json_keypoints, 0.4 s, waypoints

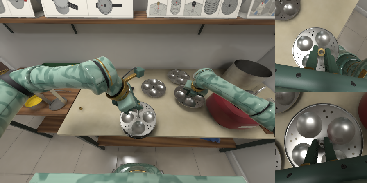R 541 -336 72, 32 -19 -93, -52 -86 0, 16. L 364 2 214, 16 -45 -88, -94 -33 0, 17. Base. Camera 162 1 542, 64 1 -77, 1 -100 0
{"right": {"points": [503.3, -313.1, 183.1, 550.7, -320.1, 71.6, 531.9, -351.2, 71.5]}, "left": {"points": [345.4, 55.4, 319.5, 346.9, -4.3, 213.8, 381.4, 7.7, 213.8]}, "base": [0.0, 0.0, 0.000]}

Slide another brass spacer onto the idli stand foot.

{"right": {"points": [503.0, -313.2, 183.4, 546.3, -326.9, 71.9, 536.0, -344.1, 71.8]}, "left": {"points": [345.1, 55.0, 311.4, 354.7, -2.0, 205.7, 373.9, 4.9, 205.7]}, "base": [0.4, 0.5, -0.001]}
